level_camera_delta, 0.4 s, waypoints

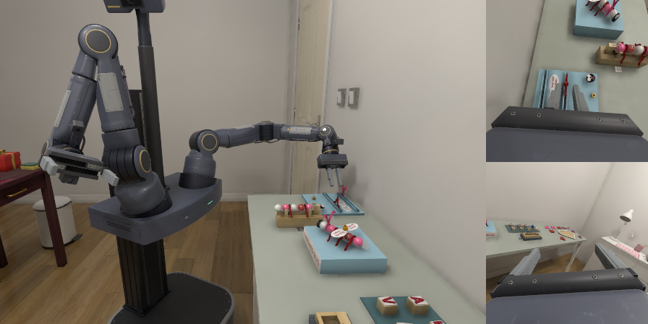R -338 165 522, 71 7 -70, -62 -42 -67, 110. L 369 339 962, 1 78 -62, -100 0 -3, 22. Base. Camera 442, 0 25 97, 100 0 0

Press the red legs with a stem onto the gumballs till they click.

R500500500500500500500 L500503500500500500500 B500500500
